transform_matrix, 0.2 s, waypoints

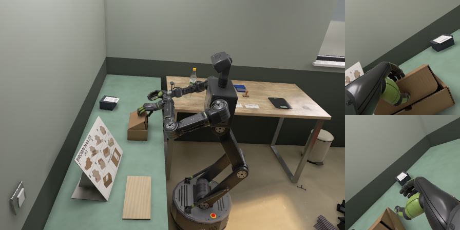R 511 -225 182, 74 59 -34, 62 -78 0, 36, tips 15 21 125, 21 72 126, 4 72 125, -12 72 122, -27 75 109. L 539 -38 136, 40 -9 -91, -92 -9 -39, 45, tips 15 -19 124, 21 -78 125, 4 -80 125, -12 -80 122, -27 -76 109. Base. Camera 357 1644 1130, -1 -87 -50, -100 -4 9
right matrix: 0.261 0.624 0.736 0.511 0.213 -0.781 0.587 -0.225 0.942 0.003 -0.336 0.182; gripper: 0.036; thumb: 0.015 0.021 0.125; index: 0.021 0.072 0.126; middle: 0.004 0.072 0.125; ring: -0.012 0.072 0.122; little: -0.027 0.075 0.109
left matrix: 0.048 -0.916 0.398 0.539 -0.991 -0.093 -0.095 -0.038 0.124 -0.389 -0.913 0.136; gripper: 0.045; thumb: 0.015 -0.019 0.124; index: 0.021 -0.078 0.125; middle: 0.004 -0.080 0.125; ring: -0.012 -0.080 0.122; little: -0.027 -0.076 0.109
base: 0.000 0.000 0.000

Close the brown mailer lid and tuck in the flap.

right matrix: 0.261 0.624 0.736 0.511 0.213 -0.781 0.587 -0.225 0.942 0.003 -0.337 0.182; thumb: 0.015 0.020 0.124; index: 0.021 0.073 0.126; ring: -0.012 0.073 0.122; little: -0.028 0.075 0.109
left matrix: 0.036 -0.871 0.490 0.535 -0.992 -0.089 -0.086 -0.038 0.118 -0.483 -0.868 0.124; gripper: 0.030; thumb: 0.014 -0.023 0.123; index: 0.021 -0.074 0.125; middle: 0.004 -0.076 0.125
base: 0.000 0.000 -0.001
